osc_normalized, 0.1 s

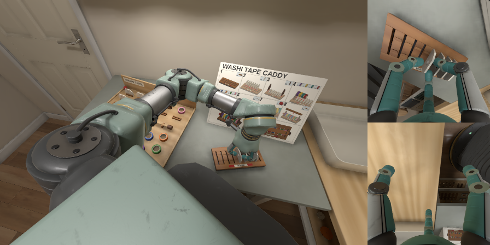R 303 -470 150, 0 0 -100, 0 100 0, 142, tips 0 -82 147, 71 41 147, -71 41 147. L 432 49 59, 9 -5 -99, 96 27 8, 24, tips 0 19 147, 18 -10 146, -17 -10 146. Base. Head 42 52. Camera 81 48 593, 46 41 -78, 66 -75 0

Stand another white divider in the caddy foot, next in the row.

[0.000, 0.000, 0.000, 0.000, 0.000, 0.000, -1.00, 0.000, 0.000, 0.000, 0.000, 0.000, 0.000, 0.000, 0.000, 0.000, -0.018, 0.127, 0.026, 0.008, -0.006, 0.044, 0.68, 0.000, 0.000, 0.000, 0.000, 0.000, 0.000, 0.000, 0.000, 0.000, 0.000, 0.000, 0.000, 0.000, 0.000]
